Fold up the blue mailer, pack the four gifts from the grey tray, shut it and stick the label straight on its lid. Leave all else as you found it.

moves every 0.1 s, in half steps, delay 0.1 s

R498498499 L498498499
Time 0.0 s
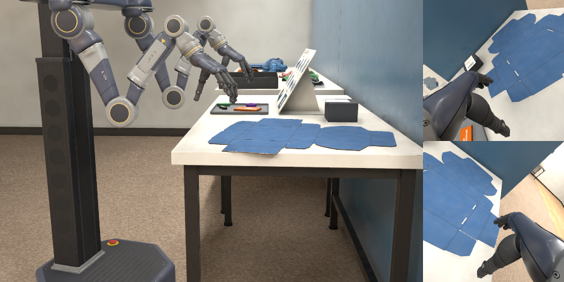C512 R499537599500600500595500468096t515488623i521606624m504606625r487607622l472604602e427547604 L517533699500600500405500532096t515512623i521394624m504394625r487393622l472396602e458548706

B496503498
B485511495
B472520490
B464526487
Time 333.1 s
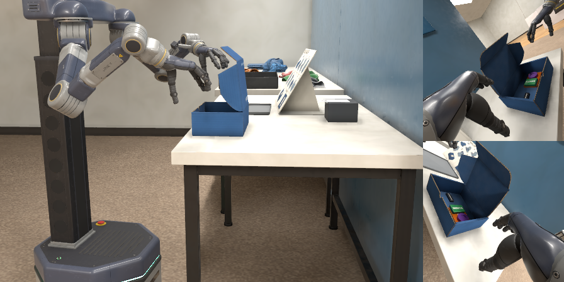C512 R481534604527595515584469545087t515498625i521599626m504599625r488598621l472599605e388536603 L499524715526584453455554571096t515512623i521398626m504394626r488393622l472397603e437531816

R529496492503498495500m500495500l500497501 L532472494478522486500
R530494495503498495500t500504500i500496500m500495500r500495500l500495502 L532472494479522484500
R532494499503498495500t500503500i500495500m500495500 L531472493479522484500
R534492504501498494500t500501500i500498500m500499500r500496500l500498501 L531472493477524484500
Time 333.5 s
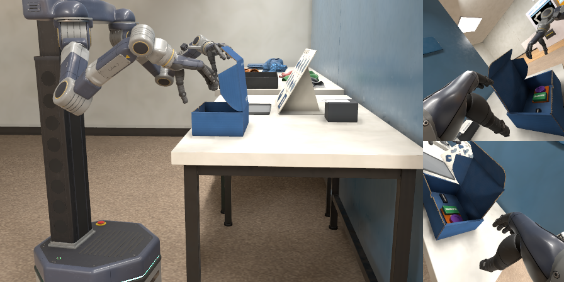C512 R488533602530594517582465546078t515501625i521595625m504593625r488592621l472592608e393534602 L506518713525572436472569567096t515512623i521398626m504394626r488393622l472397603e439536810

R537492508501498494500t500506500i500495500m500498500r500496500l500499500 L532472494477524484500
R538492513504498493500t500503500i500495500m500495500r500495500l500497500e523488499 L533472493476522485500
R540490514504498493500r500496500 L533474488478522486500
R540490514503498495500t500503500i500495500m500495500r500495500l500495500 L533478479479522484500
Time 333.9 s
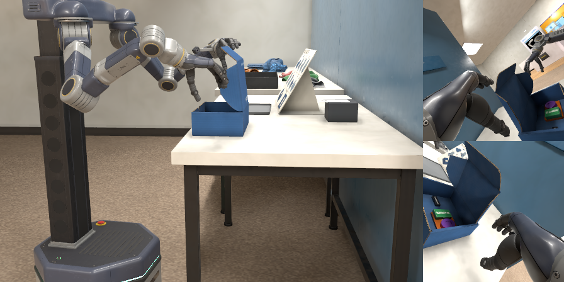C512 R497532604534592520579460547069t515506625i521589625m504589625r488587621l473588609e398532602 L513511711520557420492582557096t515512623i521398626m504394626r488393622l472397603e446539800

R540490514503498495500i500495500m500495500r500496500l500497500 L534488461481520485500
R540490514504498493500t500507500i500495500m500495500r500495500l500494500 L531500440483516489500e547488441
R539492516504498493500t500509500i500495500m500495500r500495500 L525516423489508492500e537492442
R535492520503498495500t500503500i500495500m500495500r500496500 L513528419e523498447
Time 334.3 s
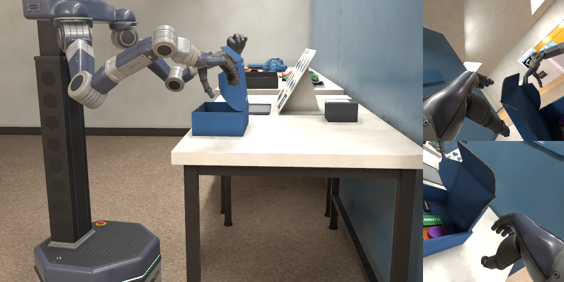C512 R506530607538590523576456547058t515510625i521583625m504583625r488582621l473582609e405530603 L521510700513544411507589545096t515512623i521398626m504394626r488393622l472397603e456537787

R510494537503498495500t500503500i500495500m500495500r500497500 L504522448500500500500
R484498553i500498500m500499500 L499506484
R480500539t501508499i500496500m500498500 L496498503
Rt500501500i500499500
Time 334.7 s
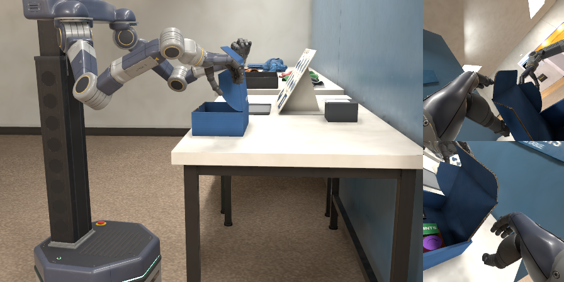C512 R507529615540588525575453547050t515514625i521578625m504579625r488578621l473581609e404533606 L522513690513544411508589545096t515512623i521398626m504394626r488393622l472397603e457537783

Rt500507499i500496500m500497500
Rt500498500i500501500m499500500
hold
Rm500501500
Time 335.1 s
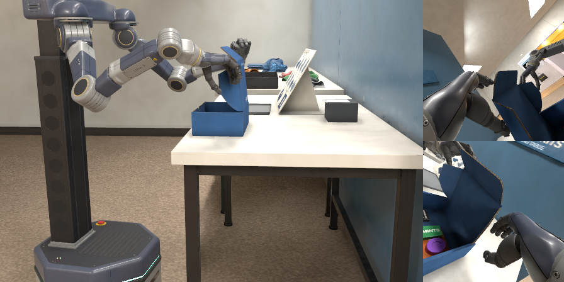C512 R507529616540588525575453547043t515519624i521576625m504577625r488578621l473581609e404533606 L522513690513544411508589545096t515512623i521398626m504394626r488393622l472397603e457537783

R494498508t500498500 L493498496505500498500
R488498514 L484502487515500497500
R484500519 L479502480519498499500
R484500523 L479502475516494504500
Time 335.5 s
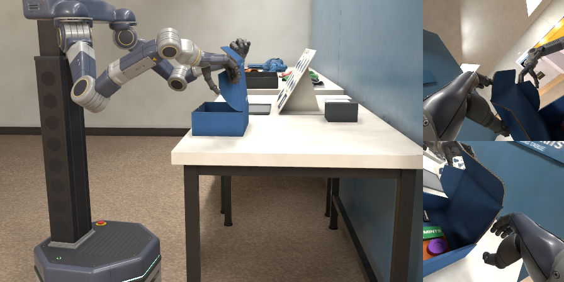C512 R506529618540588525575453547047t515516624i521577625m504578625r488578621l473581609e402535606 L520514689514550414509585551096t515512623i521398626m504394626r488393622l472397603e458535785

R487500525 L481502472512494506500
R492500528 L483502468512496504500t501500500
R491502522i501501500 L481504472511502497500
R484506514 L473508486510508489500e510488503
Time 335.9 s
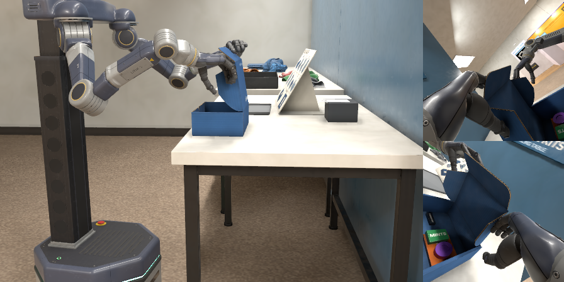C512 R503530623540588525575453547047t515516624i520577625m504578625r488578621l473581609e401537608 L517515682515559420504580560096t514514622i520398625m504394626r488393622l472397603e459533785

R477512509e480514503 L468512497508512484500t502498501i501494498
R476514508i501502500 L466516500507514481500t502497501
R478514504 L465518502505514482500i501494498
R479516505 L463522506500516482500t502496501
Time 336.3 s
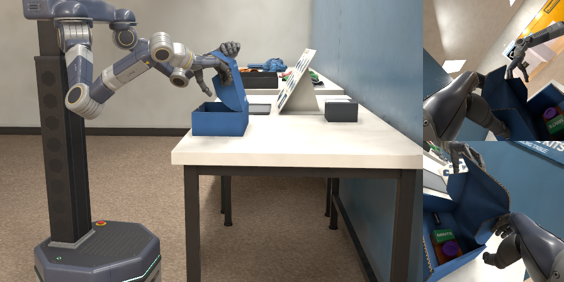C512 R499532624540588525575453547047t515516624i521577625m504578625r488578621l473581609e396541609 L511518681515562423519575564096t515514622i521394624m504394626r488393622l472397603e459533787

R485512503 L469518507498512486500
R492504503i500502500 L483506502499506493500t502497501i501500500
R496500503
Li501502501
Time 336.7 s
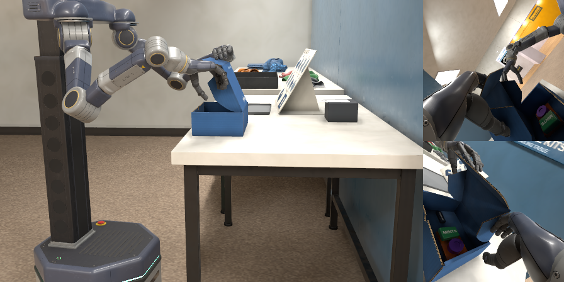C512 R497534624540588525575453547047t515516624i521578625m504578625r488578621l473581609e395542610 L506521682515561422529573562096t516513623i521391623m504394626r488393622l472397603e457536787

Lt501497501i501503501
hold
R495502502 L493504501502502496500i501503502
R490510502 L482512504502506492500i501503502
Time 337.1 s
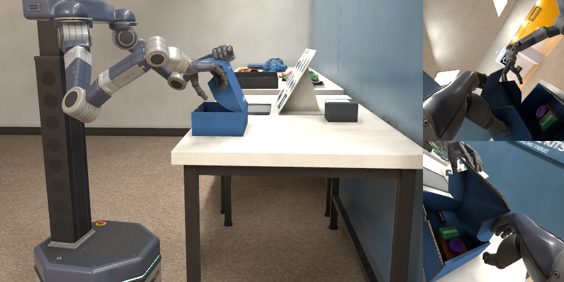C512 R496535624540588525575453547047t515516624i521578625m504578625r488578621l473581609e394543610 L506521682515561422530573562096t516512623i521392623m504394626r488393622l472397603e457536787

R485514503 L475518505502508488500i501504502
R485516503500498500500 L472520506500508487500t500497500
R487516504i500501501 L474520507502510488500i501503501
R487518502 L477522506503510486500t500497500e495502504
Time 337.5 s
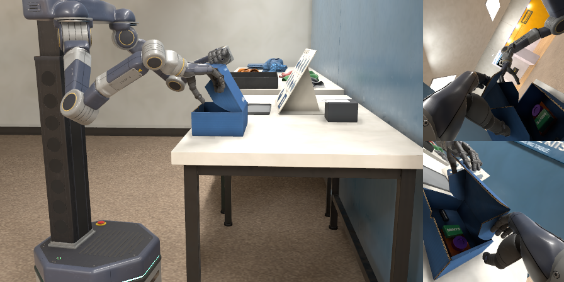C512 R494538624540588525574453547047t515516624i521578625m504578625r488578621l473581609e392546612 L501525683516560422539569561096t516511623i521393624m504394626r488393622l472397603e454538787

R487518502 L479524505504510484500i501503501
R487518502i501500500 L479524505505510487500
R487518502 L479526505505510487500
R488518501 L481526506506510485500i501503501
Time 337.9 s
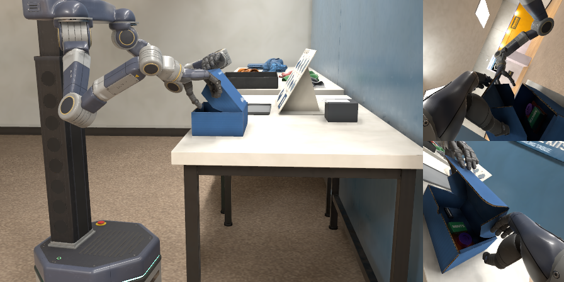C512 R491542625540588525574453548047t515516624i521578626m504578625r488578621l473581609e389548615 L497530684516561423550562560096t515509623i521394624m504394626r488393622l472397603e453539788

R490514502 L487518504504508488500i501504501
Ri500501499 L492508503t501498500
L497502501501502498500t501498501
Li500503501
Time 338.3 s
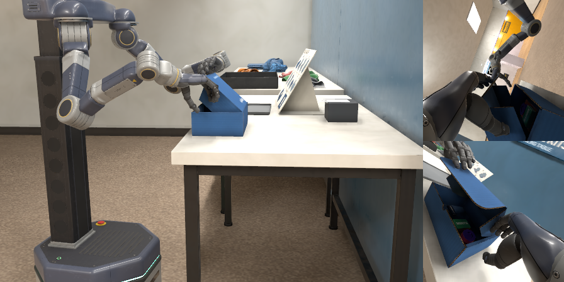C512 R490545624540588525574453548047t515516624i521577625m504578625r488578621l473581609e388549616 L495533684517562423557557559096t516509623i522395624m504394626r488393622l472397603e452540788

Ri500502500
Lt500499500i500504501
Ri500503500 Lt500499500i500505502
Li500506502
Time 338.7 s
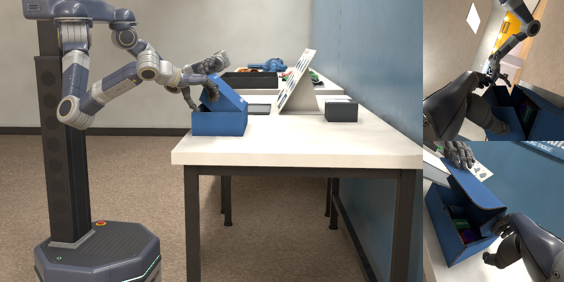C512 R490545625540588525574453548047t515516624i521576625m504578625r488578621l473581609e388549616 L495533684517562423557557559096t516509623i521395624m504394626r488393622l472397603e453540788

Li500507502
Ri500503501 Li500507501
hold
Lt500498500i500505501
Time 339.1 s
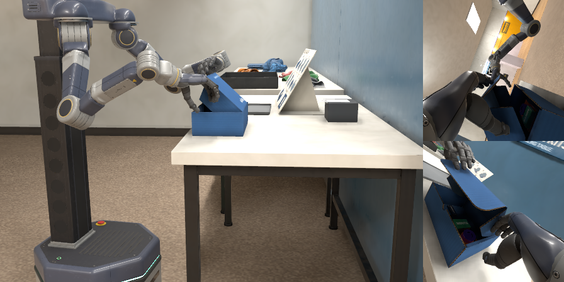C512 R490545625540588525574453548047t515516624i521578626m504578625r488578621l473581609e388549616 L495533684517562423557557559096t516510623i521399625m504394626r488393622l472397603e453540788

Ri500502500 Li500506502
Li500508502
Lt500498501i500507502
Ri500501500
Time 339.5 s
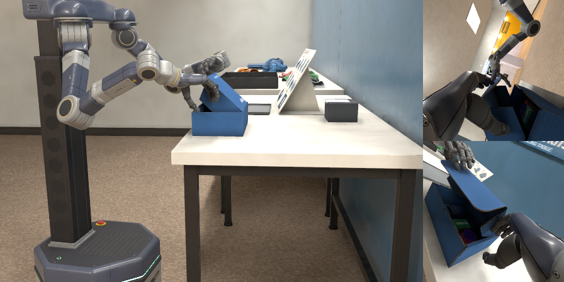C512 R490545625540588525574453548048t515516624i521579626m504578625r488578621l473581609e388549616 L495533684517562423557557559096t516509623i521401626m504394626r488393622l472397603e453540788

Li500506501
hold
Lt500499500
hold
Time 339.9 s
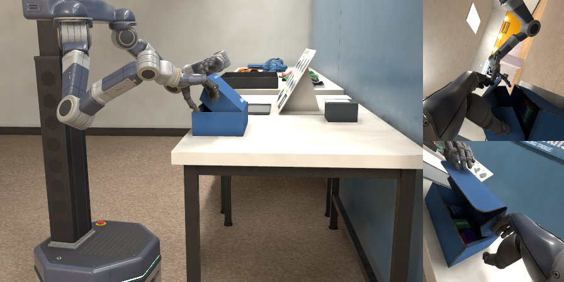C512 R490545625540588525574453548048t515516624i521579626m504578625r488578621l473581609e388549616 L495533684517562423557557559096t515509623i521402626m504394626r488393622l472397603e453540788

Ri501500500
hold
Li499506501
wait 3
Li500506501
Ri500500499 Li500507502
hold
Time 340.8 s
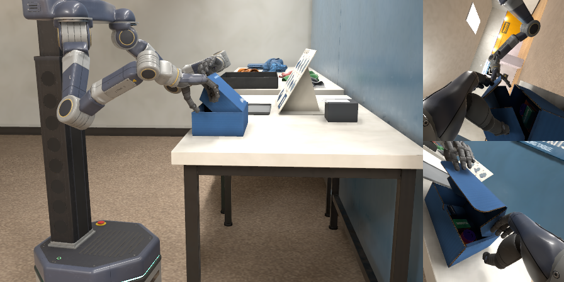C512 R490545625540588525574453547047t515516624i521578626m504578625r488578621l473581609e388549616 L495533684517562423557557559096t515509623i520403626m504394626r488393622l472397603e453540788

Li500506501
Li500505500
Li500503500
Ri501501501 Li500502500
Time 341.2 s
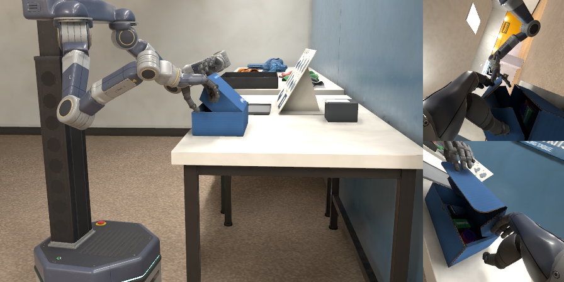C512 R490545625540588525574453548047t515516624i521577625m504578625r488578621l473581609e388549616 L495533684517562423557557559095t515509623i520404626m504394626r488393622l472397603e453540788

Li500504501
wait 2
R477478484499506497500 L492500503500486500500i500503501
R460454468500512496500e473498491 L486502506500474500500
R468436479501522494500 L481500506500470500500t501499500e461524527
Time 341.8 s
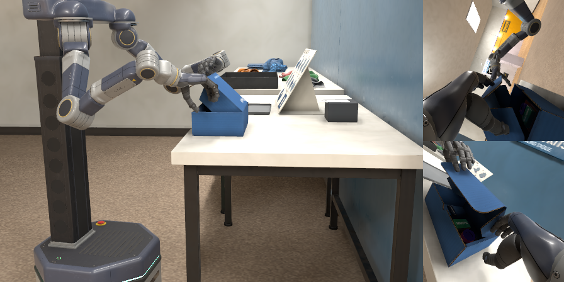C512 R487542622541588524575452545047t515516624i522578626m504578625r488578621l473581609e385549615 L494534685522562425553557563095t515509623i521403627m504394626r488393622l472397603e449543791

R490432502502528492500i499500500 L482498504500470500500i500502500e462520525
R502432513503532490500 L483500502500468500500i501501500e463518519
R503430515503534490500 L486500502500472500500i501499499
R501430519503534490500 L490498502500482500500t499503501
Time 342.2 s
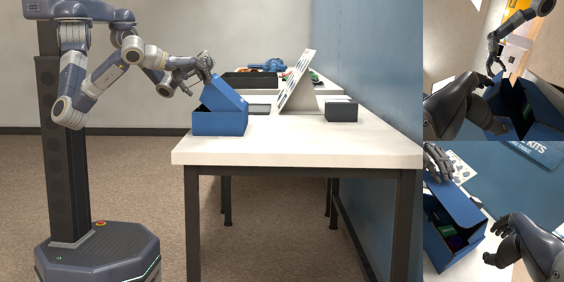C512 R485527622551585516580447527047t515516624i521578626m504578625r488578621l473581609e384549615 L491533686539562432537557573094t516508623i521404627m504394626r488393622l472397603e441547795

R501432523503532490500 Lt499504500
R505446547504526493500 L497500501501500498500i500503501
R509462574503518495500
R510482593 Li500504502
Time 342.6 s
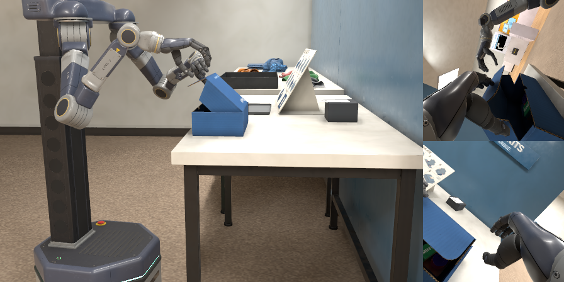C512 R487514629558581506581442509047t515516624i521578626m504578625r488578621l473581609e390548615 L491533686542562434534557575096t515512623i521403626m504394626r488393622l472397603e440547795

R511496600 Li500502501
R511502600e544498514 Li500501500
R509502599e549494514 Li501500499
R508504597e551496520 Li501497499
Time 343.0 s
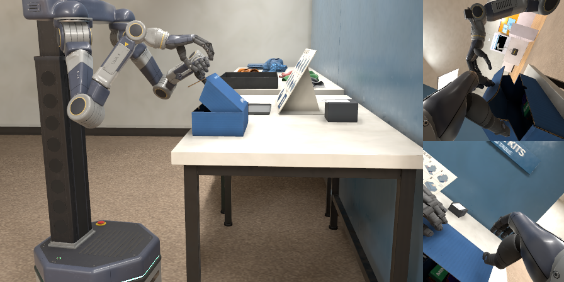C512 R489513650559581505580441507047t515516624i521578626m504578625r488578621l473581609e400548618 L490533686542562434534557575096t515512623i520405627m504394626r488393622l472397603e440547795

R504510588e541500526 Li501494498
R492522554 Li501492497
R484528521 L499496502i501490497
R487520502 L500466513i500490497
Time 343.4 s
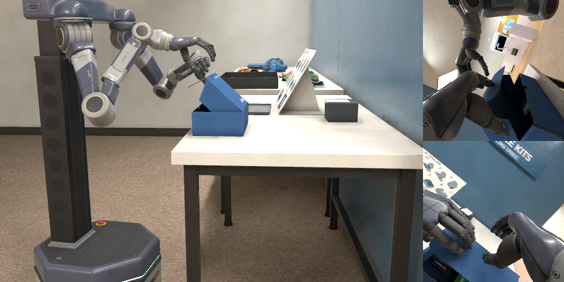C512 R489516666559581505581441507047t515516624i521578626m504578625r488578621l473581609e402551624 L491533686542562434534557575096t515512623i521402627m504394626r488393622l472397603e440547796

R494506499500500500500 L509440523i500491497
L545454517i500492497e542464506
L582484502501498503500i500498499e551464488
L588504496508494511500e554458483
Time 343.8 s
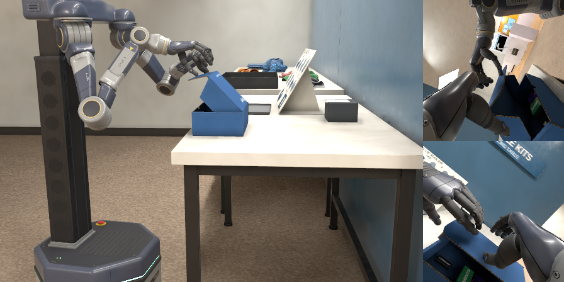C512 R488518666559581505580441507047t515516624i521578626m504578625r488578621l473581609e401552625 L498525689542562434534556575096t515512623i521393624m504394626r488393622l472397603e448540796

L569514493516488517500i500501500e551452488
L549518496521486520500
Rt499500500 L536520496522484523500
L534518495522484523500
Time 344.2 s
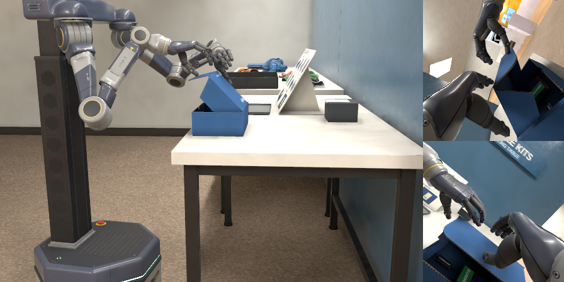C512 R488518666559581505581441507047t515516624i521578626m504578625r488578621l473581609e401552625 L512529689538575446520550584096t515512623i521398626m504394626r488393622l472397603e458529795

L534518495522484523500
R498500499 L532518494524484524500
Rt499499501 L533516493524484524500
L536516492522484523500e536444465
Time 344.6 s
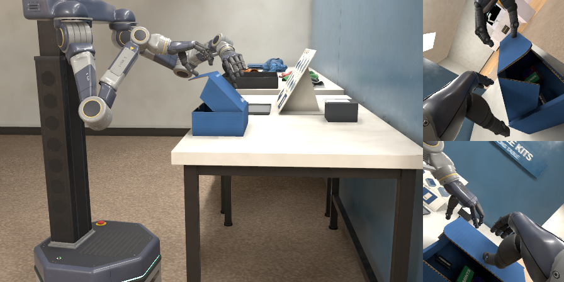C512 R488518666559581505580441507047t515517624i521578626m504578625r488578621l473581609e401552625 L519534688528589464501537593096t515512623i521399626m504394626r488393622l472397603e466518790

L536516492522484523500
L536514492522484523500
L535516489522486523500
Rt499498499 L535528489522486523500
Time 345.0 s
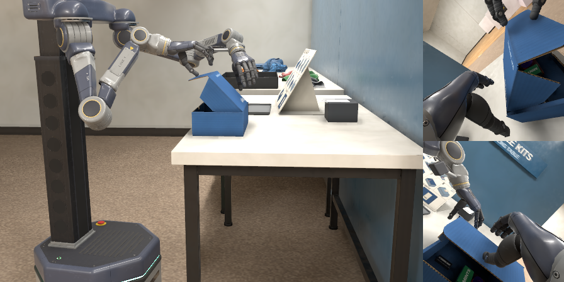C512 R488518666559581505581441507047t515517625i521578626m504578625r488578621l473581609e401552625 L527538687513598482484520597096t515512623i521399626m504394626r488393622l472397603e473508779

L530542491520486522500
L512568495511490513500
L491584500505496503500e493534492
L478560504e494526512
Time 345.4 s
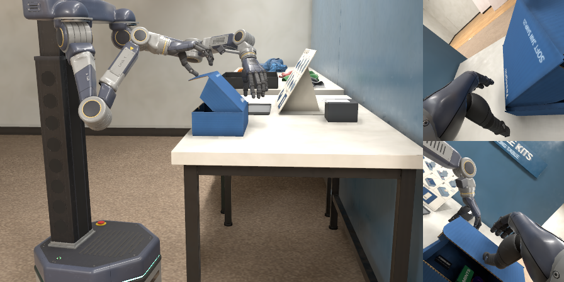C512 R488518665559581505581441507047t515516624i521578626m504578625r488578621l473581609e401552625 L531550686501600495475505597096t515512623i521399626m504394626r488393622l472397603e474509771

L472518506
L480500503
L490498502
Rt501499500 Li501495498
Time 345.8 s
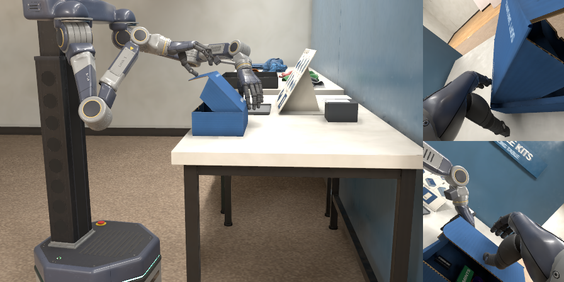C512 R488518665559581505580441507048t514515624i521578626m504578625r488578621l473581609e401552625 L528555686502600495474505597096t515512623i520399626m504394626r488393622l472397603e473511774

Li501494498
Li501493498
Rt501500501 Li501493498
L498498499
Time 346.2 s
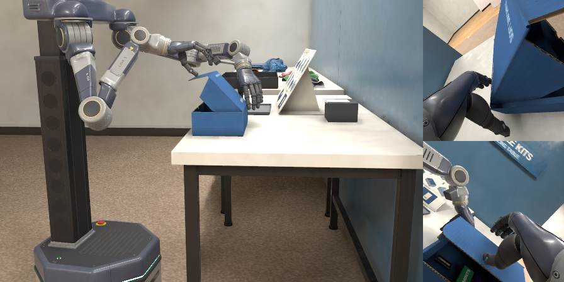C512 R488518665559581505581441507048t515515624i521578626m504578625r488578621l473581609e401552625 L527555686502600495475505597096t515512623i521393624m504394626r488393622l472397603e473511774

R500502500 Li500501500
Rt501500500 Li500502501
hold
hold
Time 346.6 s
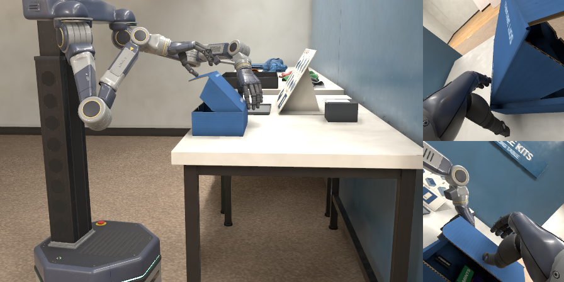C512 R488518665559581505581441507048t515515625i521578626m504578625r488578621l473581609e401552625 L527555686502600495475505597096t515512623i521395624m504394626r488393622l472397603e473510774

hold
R492514503 L497500501
R487528502 L495500502
R485534503
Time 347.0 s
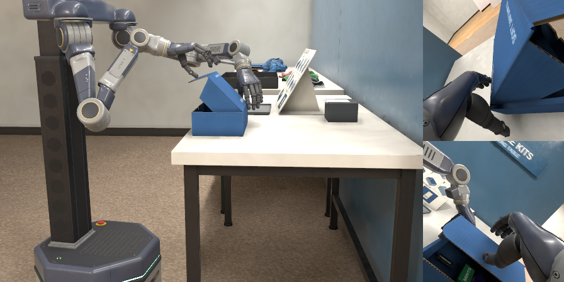C512 R487521665559581505581441507047t515516624i521578626m504578625r488578621l473581609e397555627 L527555686502600495475505597096t515512623i521394624m504394626r488393622l472397603e473511774

R485534503
R492534503t500499500 L497498501
R500534500
R512532499
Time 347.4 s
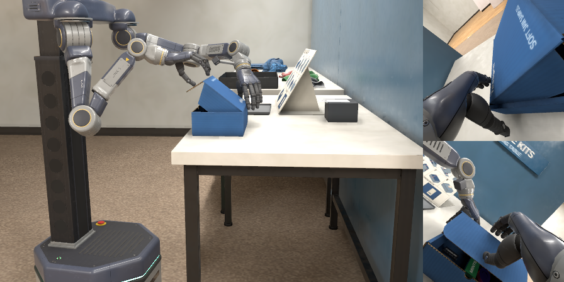C512 R485529666559581505580441507047t515517624i521578626m504578625r488578621l473581609e388560635 L527555686502600495475505597096t515512623i521394624m504394626r488393622l472397603e473511774

R522528498e491502504
R530524495 Li501501500
R531518493
R520510497t500502500i500499500
